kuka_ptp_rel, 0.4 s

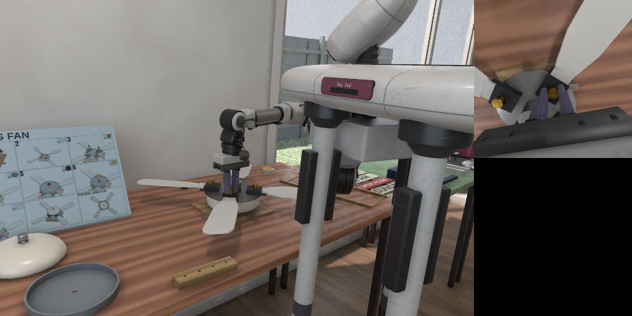R joints 29 108 -74 135 -66 88 93, 467 219 106, 0 0 -100, -27 96 0, 20. Torso joints 505. Base. Camera -510 637 490, 88 -39 -25, -40 -92 4

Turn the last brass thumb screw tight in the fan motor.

PTP_REL {A1 0.02, A2 0.66, A3 -0.16, A4 0.11, A5 0.11, A6 -0.58, A7 44.34}
GRIP(34.8)
